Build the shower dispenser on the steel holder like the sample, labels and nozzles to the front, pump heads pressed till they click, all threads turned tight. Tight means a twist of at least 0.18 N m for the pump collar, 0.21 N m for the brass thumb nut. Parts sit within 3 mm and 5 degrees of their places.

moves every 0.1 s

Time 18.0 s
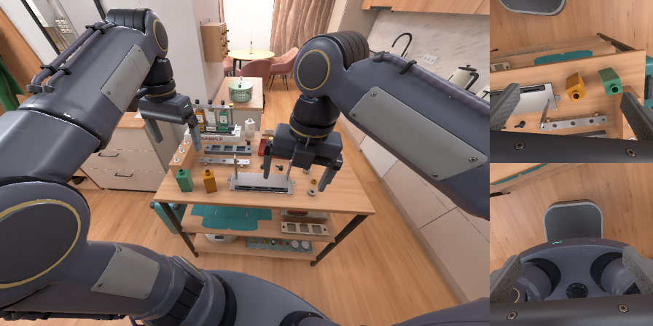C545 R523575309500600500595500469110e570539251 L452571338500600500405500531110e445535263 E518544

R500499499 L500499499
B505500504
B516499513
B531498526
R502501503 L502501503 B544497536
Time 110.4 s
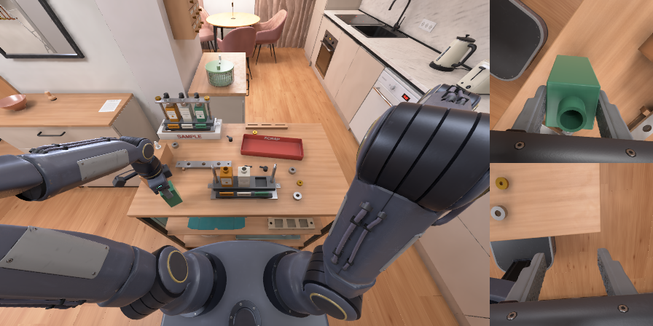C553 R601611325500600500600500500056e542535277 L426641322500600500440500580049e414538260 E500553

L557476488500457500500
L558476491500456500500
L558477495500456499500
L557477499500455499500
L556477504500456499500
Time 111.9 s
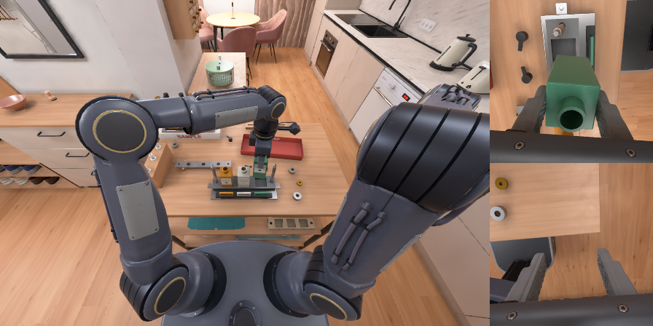C553 R601611325500600500600500500056e541535277 L512623343499600499491499400049e447546300 E500553

L511546510501487499500e515515520
L503541504500494499500
L499529501500498499500
L499517500
hold
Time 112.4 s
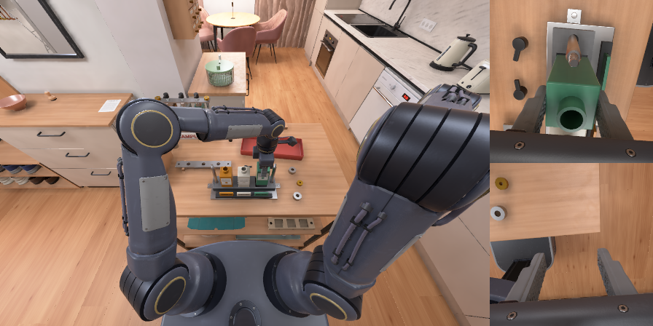C553 R601611325500600500600500500056e542535277 L515640345500600500499500400049e452551307 E500553

hold
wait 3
L498499499
hold
hold
hold
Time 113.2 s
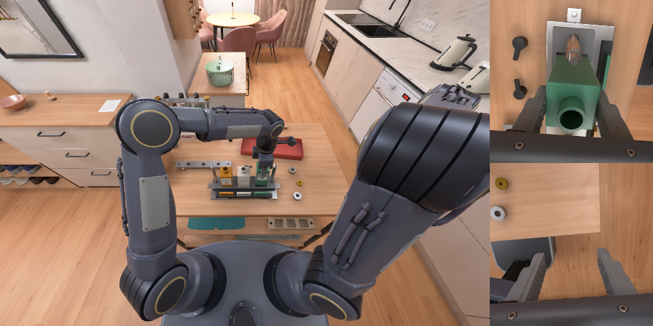C553 R601611325500600500600500500056e542535277 L514640345500600500499500400049e452551307 E500553

L498499500498499498500
L498501501496499495500
L497503502495500494500
L497504502494500495500
L497504501496500497500
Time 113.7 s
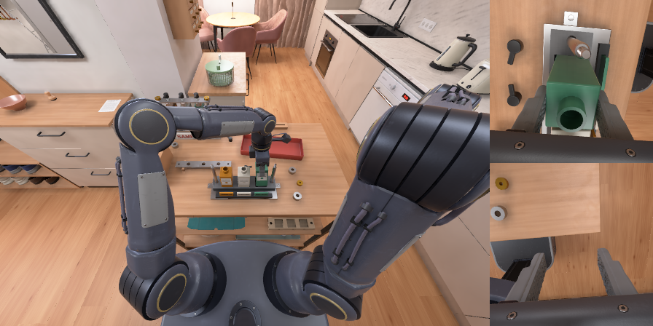C553 R601611325500600500600500500056e542535277 L513642346508599491500491400049e449554310 E500553

L498503500
L498501500
L497500501
L498500500502500502500
L500500498504500503500
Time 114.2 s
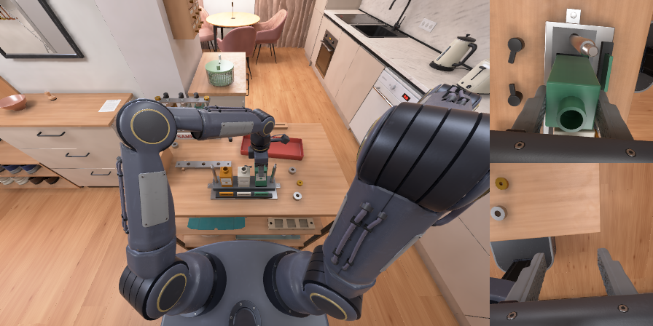C553 R601611325500600500600500500056e542535277 L513643347506600493499493400049e449554310 E500553

L503500495506500505500
L504501494506500506500
L503501496504500504500
hold
L499498499
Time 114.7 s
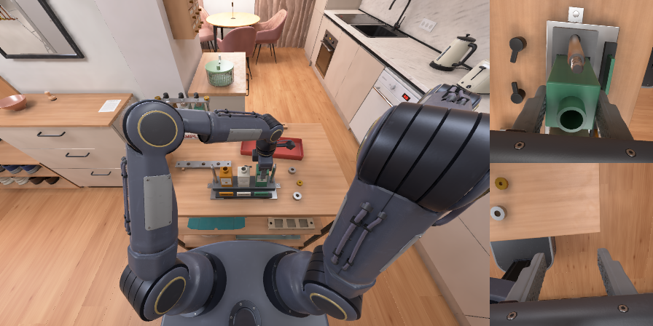C553 R601611325500600500600500500056e542535277 L514644346500600500500500400049e453552308 E500553

hold
hold
hold
L500504498
L500509498
L500510498
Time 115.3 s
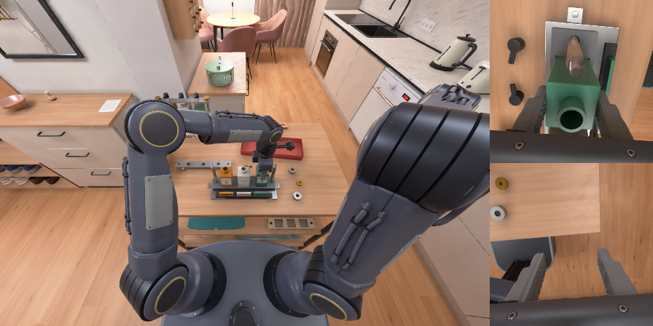C553 R601611325500600500600500500056e542535277 L514646345500600500500500400049e454553309 E500553

L500508499500500500510
L499504499500500500507
hold
hold
hold
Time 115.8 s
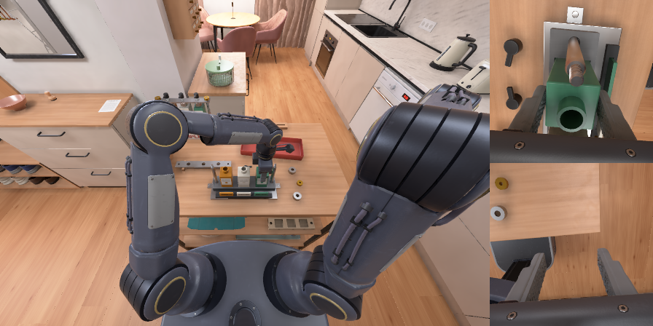C553 R601611325500600500600500500056e542535277 L514648345500600500500500400059e455554309 E500553

hold
hold
hold
L500488499
L498476499
L490469499500498500500e486490490
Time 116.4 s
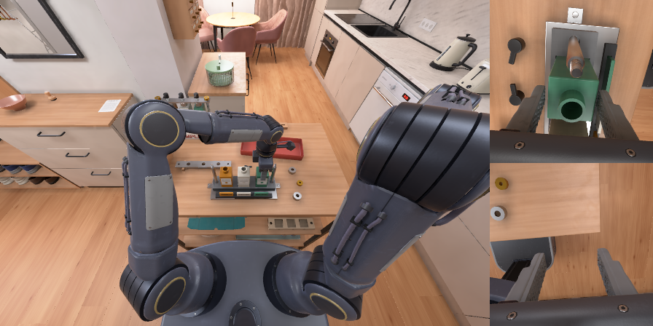C553 R601611325500600500600500500056e542535277 L514643345500600500500500400056e454552307 E500553

L478467499500495500500e479488487
L461472501500491500500e471485482
L448480501500487500500e465485478
L442485501500486500500e464487477
L440487501500486500482
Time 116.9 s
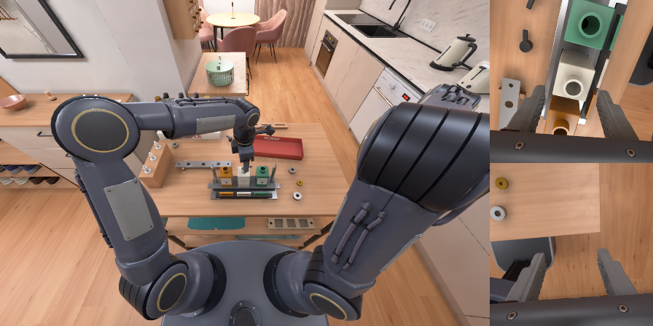C553 R601611325500600500600500500056e542535277 L493630346500600500518500402056e437544297 E500553

L441489500500486500500
L441491500500486501500
L440493501500485501500
L442496501500486500500
L441498501500486500500
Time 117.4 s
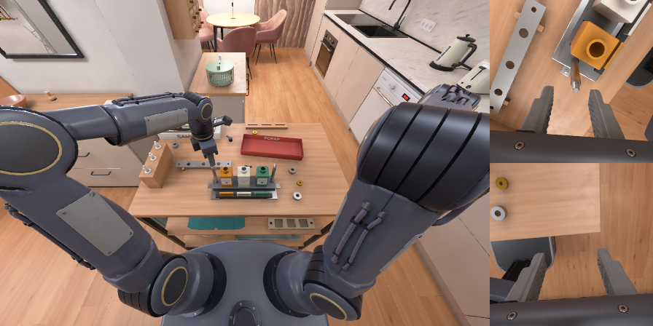C553 R601611325500600500600500500056e542535277 L460626347500600500544500410038e424540283 E500553

L441500501500486501500
L440501501500485501500
L441502501500486500500
L441503501500486500500
L440503501500486501500
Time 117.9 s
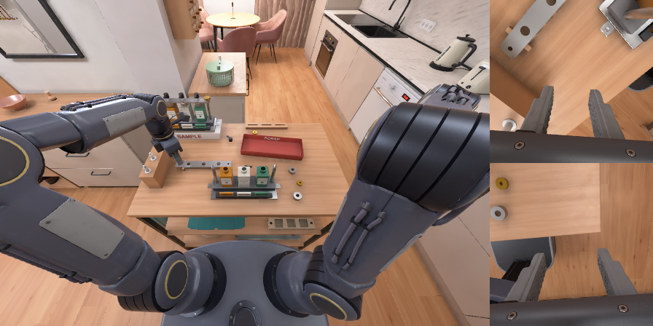C553 R601611325500600500600500500056e542535277 L428627349500600500567500425038e417540276 E500553

L440504501500485501500
L443505501500486500500e489506504
L447507501500487500500e488507506
L454508500500489500500
L465508500500492501500
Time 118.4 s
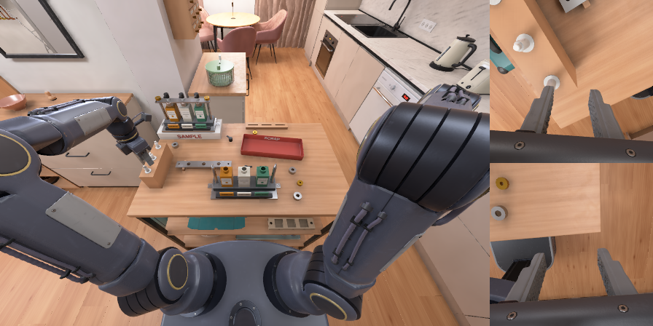C553 R601611325500600500600500500056e542535277 L398631349501600500583499445038e412543278 E500553

L476507500500494501500
L488503500
hold
hold
hold
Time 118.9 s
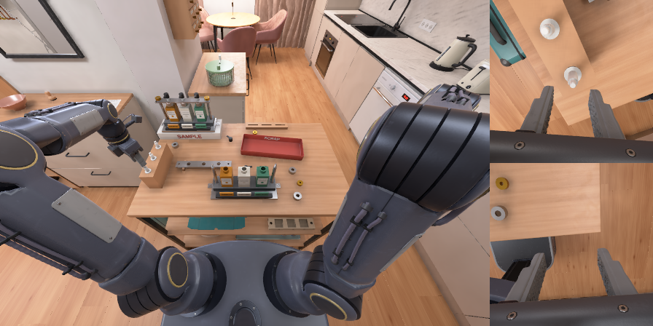C553 R601611325500600500600500500056e542535277 L391633350500600500586500449038e411544280 E500553

hold
hold
L502500499
hold
L501499499
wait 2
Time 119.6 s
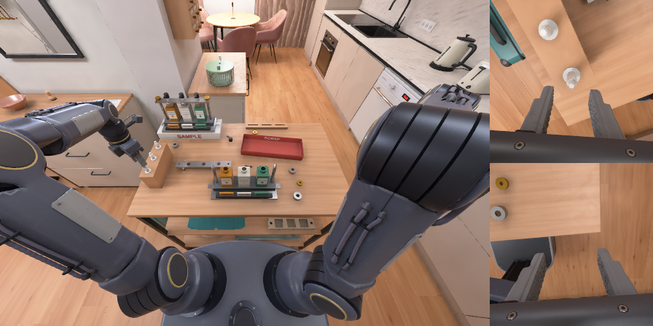C553 R601611325500600500600500500056e542535277 L392633350500600500586500449038e411544280 E500553

L501509499
L501518499
L501524499
L501524500501500500500
L500520499
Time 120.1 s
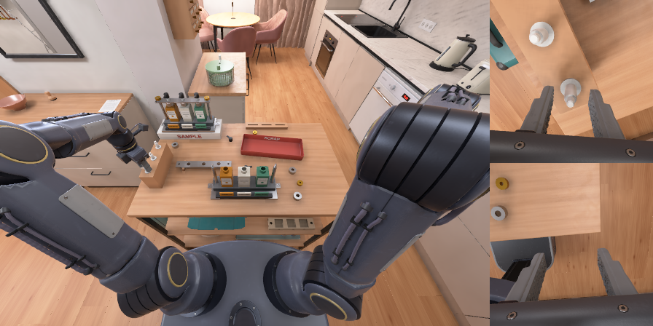C553 R601611325500600500600500500056e542535277 L392644350500600500586500449038e410546284 E500553

L500514499
L501507499
hold
hold
L500499499500500500471
L500499499
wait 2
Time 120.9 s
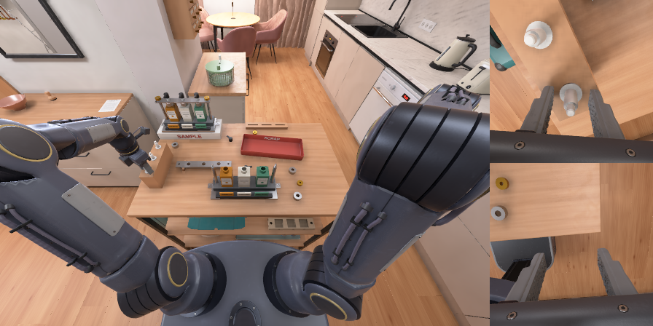C553 R601611325500600500600500500056e542535277 L392647350500600500586500449038e409547285 E500553

hold
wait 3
L500499499500500500495
hold
hold
L501489499
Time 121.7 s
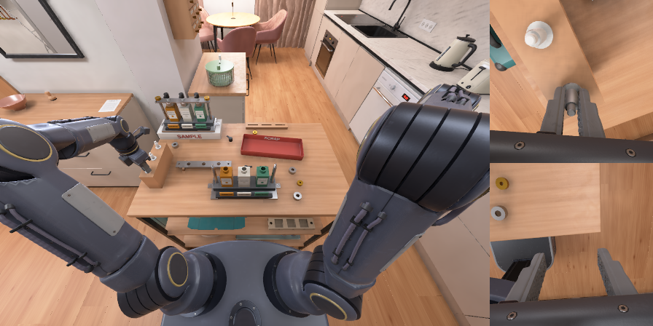C553 R601611325500600500600500500056e542535277 L392647350500600500586500449013e409547285 E500553

L501477499
L501466499
L500459499
L500457499
L501458499
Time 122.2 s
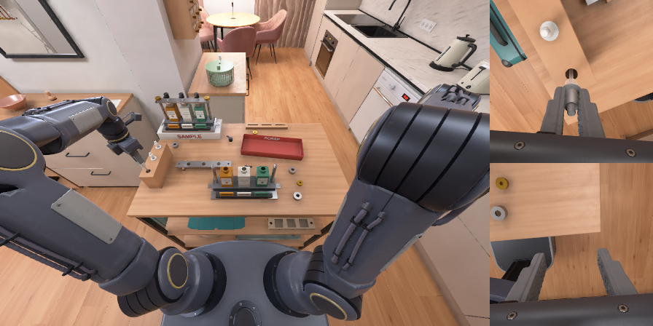C553 R601611325500600500600500500056e542535277 L392629350500600500586500449013e412543279 E500553

L506466498500501500500
L513476498500503500500
L526483498500507500500
L539487498500511500500
L550487497500515500500
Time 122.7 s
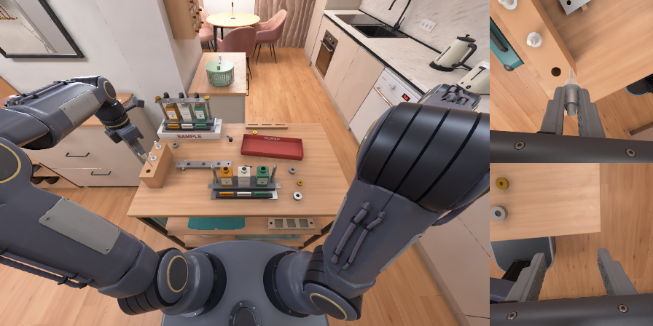C553 R601611325500600500600500500056e542535277 L403616350500600500580500440013e415540274 E500553

L555486496500516500500
L558485496500517500500
L557485496500517500500
L558485496500517499500
L559485496500517499500
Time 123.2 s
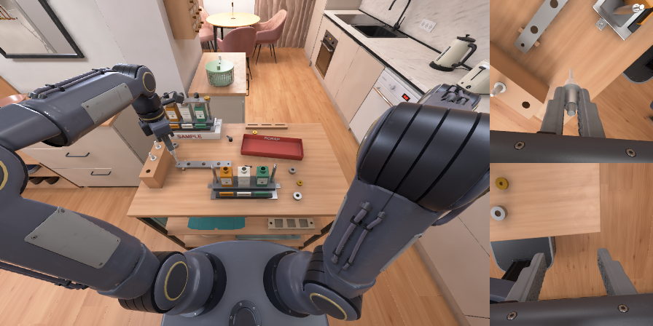C553 R601611325500600500600500500056e542535277 L434608348500600501557501418013e418538272 E500553

L558485496500517500500
L557486496500517500500e508502516
L557491496500516499500
L556498497500516499500
L549510497500514500500
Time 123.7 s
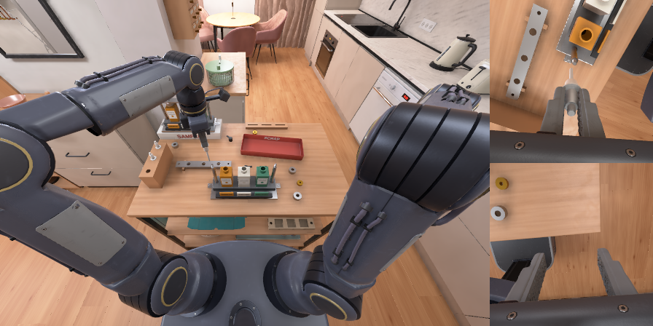C553 R601611325500600500600500500056e542535277 L465603346500600500529500404013e424539280 E500553

L537520497500511500500
L521524498500507499500
L510526498
L503531499
L500535499500500500500
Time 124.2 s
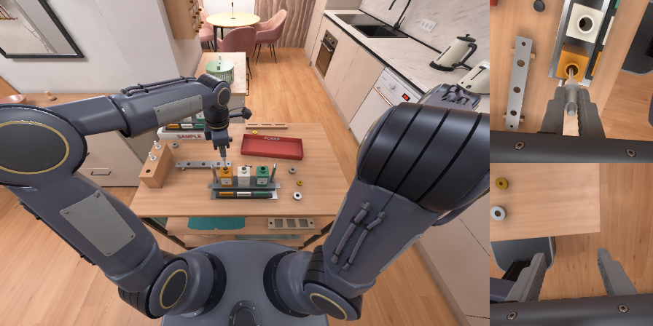C553 R601611325500600500600500500056e542535277 L477617346500600500518500402013e428541287 E500553

L499532499
L499523499
L499513499
hold
hold
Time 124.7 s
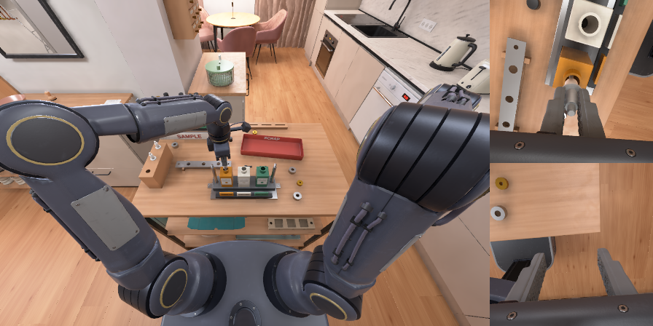C553 R601611325500600500600500500056e542535277 L477628346500600500518500402013e429542290 E500553

hold
hold
hold
L499499499
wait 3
L500506498
L500511498501500499500
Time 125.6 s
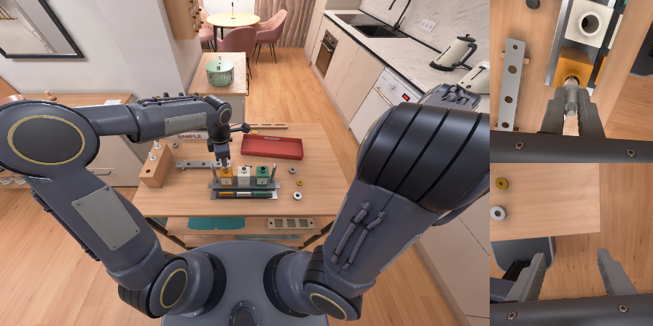C553 R601611325500600500600500500056e542535277 L476629346500600500518500402013e429542290 E500553

L500508498
hold
L500499499
hold
L500500499
L500505499
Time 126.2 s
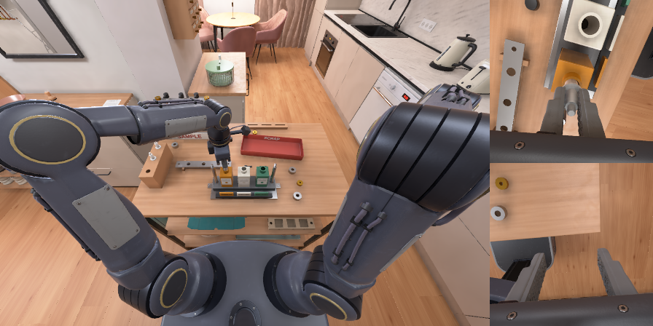C553 R601611325500600500600500500056e542535277 L477631346501600501518501402013e429542290 E500553

L500511499
L499512499499500500500
L499509499499500500513
L500505498
hold
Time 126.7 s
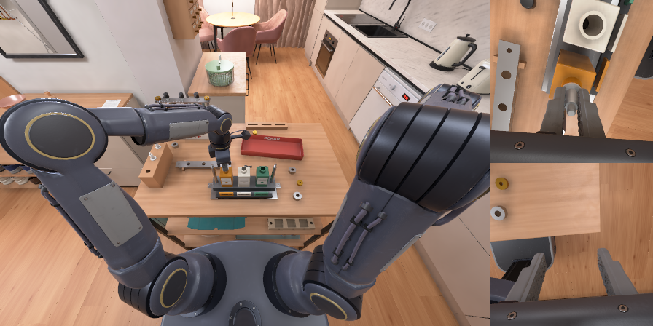C553 R601611325500600500600500500056e542535277 L477636345501600500518500402013e430543292 E500553

L500500499
hold
hold
hold
hold
L500487499
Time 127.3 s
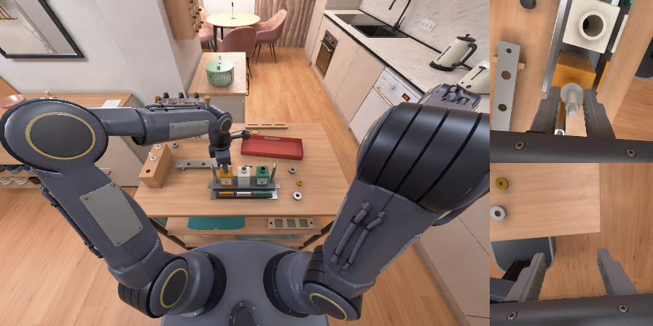C553 R601611325500600500600500500056e542535277 L477636345501600500518499402026e430543293 E500553

L497475499501500500500e494497491
L486471502501497500500
L471472506500492500500
L457480510500487500500
L447490513500484500512
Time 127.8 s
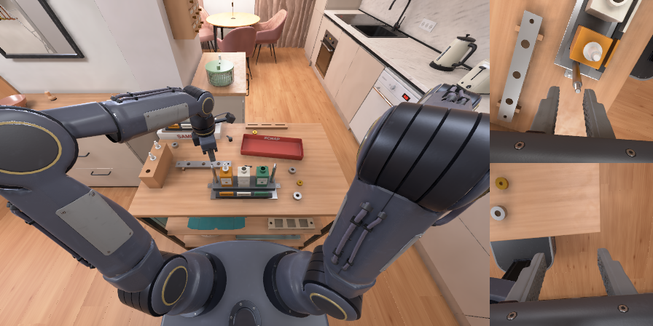C553 R601611325500600500600500500056e542535277 L462622349501600501532500405026e424541285 E500553

L442498513499484500500
L442502514500484500500
L441505514500483501500
L440505514500483501500
L442506514500483501500
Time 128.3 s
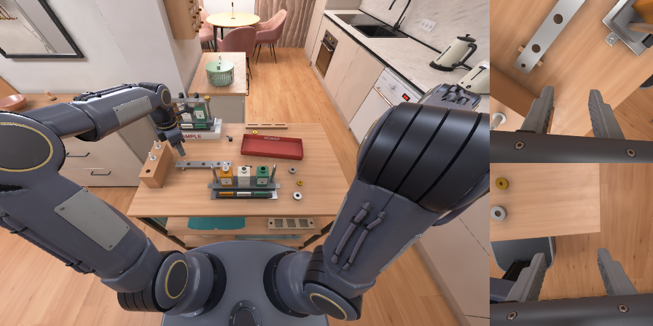C553 R601611325500600500600500500056e542535277 L430624358501600500560500420038e418542283 E500553

L443506514500483501500
L443507514500484500500e487510512
L443508514501484500500e486512514
L448510512501485501500e488513516
L457512510500487501500
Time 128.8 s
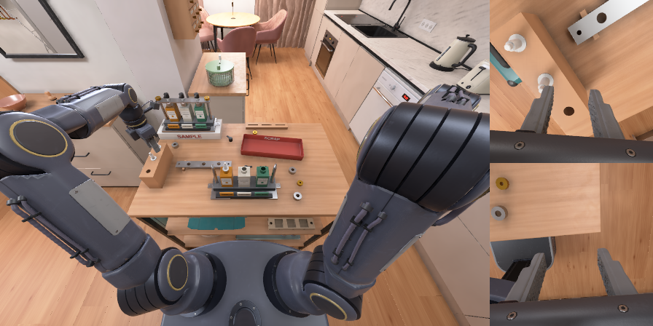C553 R601611325500600500600500500056e542535277 L400630366500600500581500442038e412548290 E500553

L467511508500490500500
L478509505500494500500
L488504502501497501500
hold
hold
